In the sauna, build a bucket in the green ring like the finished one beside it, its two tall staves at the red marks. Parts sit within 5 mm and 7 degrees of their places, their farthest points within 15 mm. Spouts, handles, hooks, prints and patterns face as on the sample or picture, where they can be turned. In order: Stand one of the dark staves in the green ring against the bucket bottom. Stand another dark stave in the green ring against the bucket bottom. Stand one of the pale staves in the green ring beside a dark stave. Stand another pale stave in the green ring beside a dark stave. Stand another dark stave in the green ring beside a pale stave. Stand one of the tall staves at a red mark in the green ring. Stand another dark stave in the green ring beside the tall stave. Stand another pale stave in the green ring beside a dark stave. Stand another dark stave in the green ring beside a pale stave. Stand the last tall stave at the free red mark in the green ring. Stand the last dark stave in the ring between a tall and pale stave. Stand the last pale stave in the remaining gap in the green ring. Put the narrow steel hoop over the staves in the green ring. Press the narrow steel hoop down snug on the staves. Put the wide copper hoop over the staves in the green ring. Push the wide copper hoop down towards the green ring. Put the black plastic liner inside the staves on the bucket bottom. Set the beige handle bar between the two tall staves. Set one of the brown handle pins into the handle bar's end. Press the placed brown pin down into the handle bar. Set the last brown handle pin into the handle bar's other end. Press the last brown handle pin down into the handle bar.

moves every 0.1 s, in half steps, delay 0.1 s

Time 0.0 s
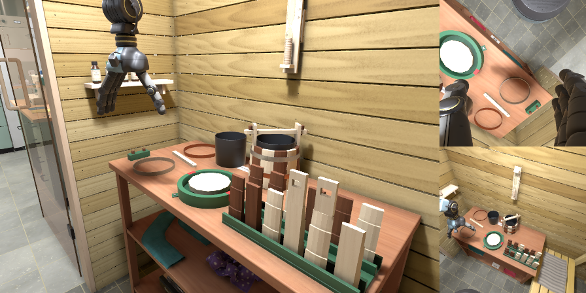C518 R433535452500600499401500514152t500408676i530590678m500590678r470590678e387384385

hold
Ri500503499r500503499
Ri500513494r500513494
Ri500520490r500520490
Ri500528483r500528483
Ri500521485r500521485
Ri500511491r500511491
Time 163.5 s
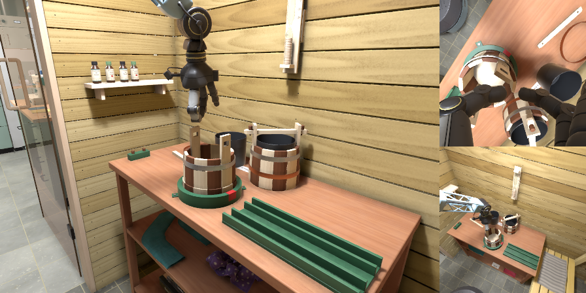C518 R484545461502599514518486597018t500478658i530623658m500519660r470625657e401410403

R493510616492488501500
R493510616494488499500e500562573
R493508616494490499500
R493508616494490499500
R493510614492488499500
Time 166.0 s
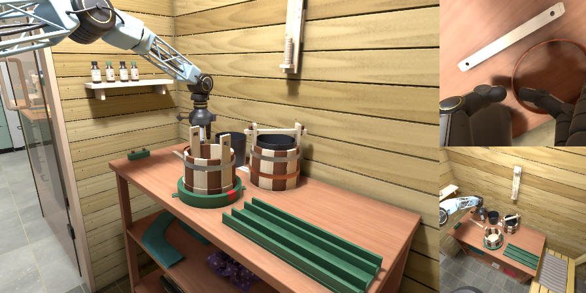C518 R480593522500600500496500600018t500478658i530623658m500519660r470625657e411472445

R500538502
R500532502500500500500
R500530500
R500524500
R500514500
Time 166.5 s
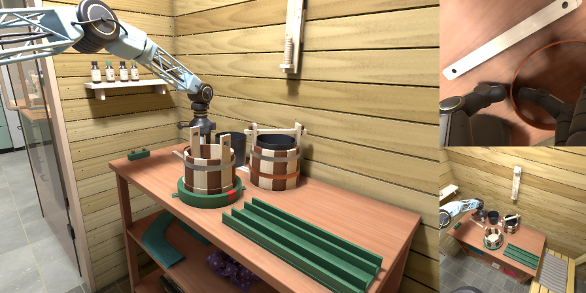C518 R480602523500600499496500600018t500478658i530623658m500519660r470625657e412479446

hold
R500504498
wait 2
Rt500502500m500498500
Rt500505500m500495500
hold
Rt500504500m500495500
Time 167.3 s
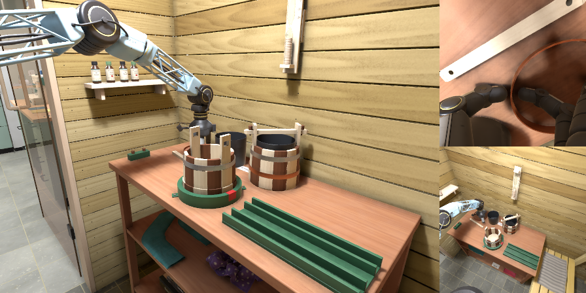C518 R480603523500600500496500600015t500480658i530623658m500518660r470625657e412480446

Rt500503500m500495500
Rt500503500m500495500
Rt500503500m500495500
Rt500504500m500495500
Rt500501500
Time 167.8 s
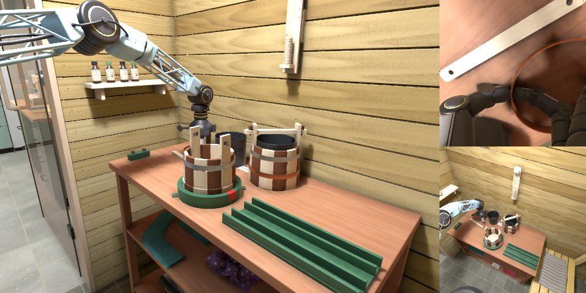C518 R480603523500600500496500600002t500485658i530623658m500510660r470625657e412480446

Rt500503498i500499500m500494496r500497503
R498502500t500508495i500496503m500486491r500493506
Rt500512492i500493506m500481486r500493506
Ri500492506m500483488r500492506
Rt500512493i500492506m500481488r500492506
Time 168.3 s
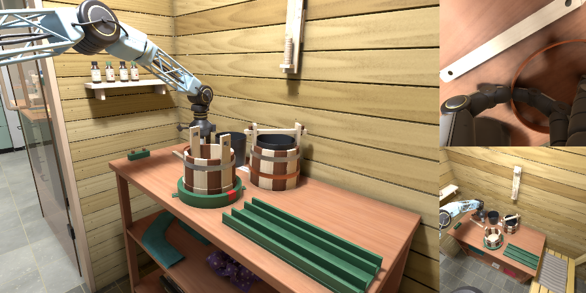C518 R480603523500600500497500600000t500487656i530618663m500507658r470619662e412480446

R500498498i500492506r500492506
R500484498i500492506r500492506
R500464498i500492506r500492505
R500442500t500512493r500492505
R500430502r500492505
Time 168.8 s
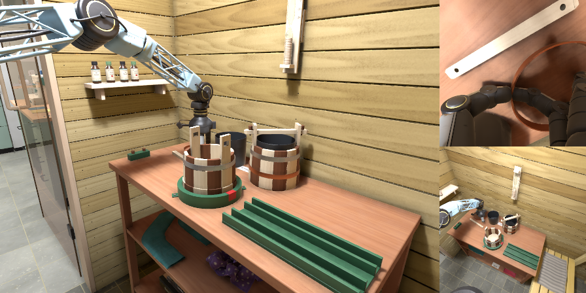C518 R480598523500600500496500600000t500487657i530609669m500507659r470609669e412477445

R500424500m500481487r500492505
R502424500r500492504
R500424500e487462494
R500426500
R500426500r500496501
